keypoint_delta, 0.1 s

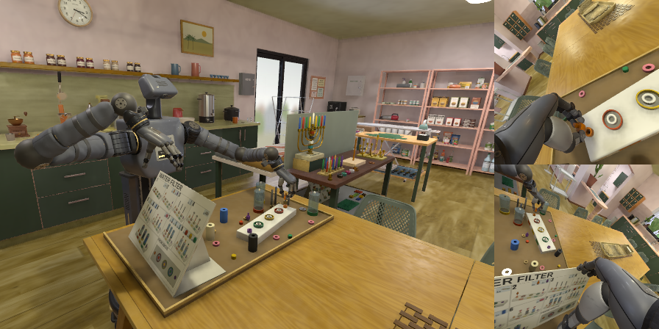R -273 246 840, 0 100 0, 100 0 -4, 96, tips 15 -12 123, 21 106 124, 4 106 125, -13 107 122, -28 104 102. L 208 492 1213, -1 100 0, -84 -1 54, 10, tips 15 -33 124, 24 -57 126, 6 -58 125, -10 -43 56, -22 -42 51. Base. Camera 1361, 1 27 96, 100 -3 0

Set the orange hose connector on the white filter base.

R500500500 L502508502510501494493501505t502488496i498506498m500504498r500500500l500500500
